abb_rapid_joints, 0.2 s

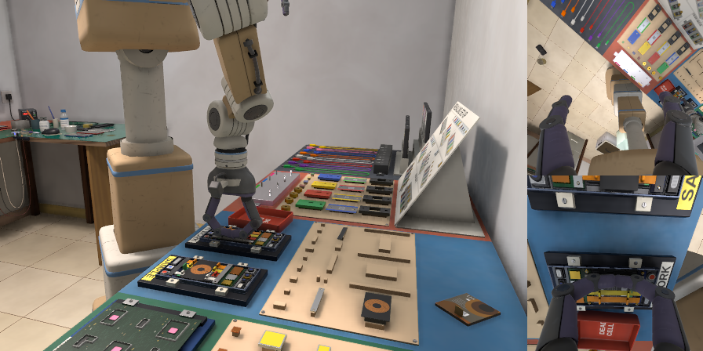R joints -5 60 -61 112 -32 -49 -36, 93 -338 817, -1 1 -100, -73 69 1, 0, tips 0 -6 127, 0 5 127. L joints 133 1 -116 81 -73 47 -103, 396 100 1286, 0 0 -100, 0 -100 0, 126, tips 0 75 146, 0 -74 147. Torso joints 685. Base. Camera -168 -1044 1145, 41 88 -26, 91 -42 0
T_ROB_R: MoveAbsJ [-4.7,59.7,-61.2,111.7,-32.2,-49.1,-36.0], vmax, fine, tool0;
T_ROB_R: g_MoveTo 0.0;
T_ROB_R: Set_thumb [0.0,-5.7,127.1];
T_ROB_R: Set_index [0.0,5.2,127.4];
T_ROB_L: MoveAbsJ [133.3,0.8,-116.2,80.7,-73.3,46.7,-103.5], vmax, fine, tool0;
T_ROB_L: g_MoveTo 126.1;
T_ROB_L: Set_thumb [0.0,74.6,146.0];
T_ROB_L: Set_index [0.0,-74.0,146.6];
Set_torso [685.1];
Set_base [0.0,0.0,0.0];

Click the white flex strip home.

T_ROB_R: MoveAbsJ [-4.7,62.6,-60.3,114.8,-34.1,-49.2,-33.6], vmax, fine, tool0;
T_ROB_R: g_MoveTo 26.7;
T_ROB_R: Set_thumb [0.0,-25.8,129.1];
T_ROB_R: Set_index [0.0,27.1,130.4];
T_ROB_L: MoveAbsJ [133.5,0.9,-116.1,80.8,-73.4,46.7,-103.4], vmax, fine, tool0;
Set_base [0.1,0.0,0.0];
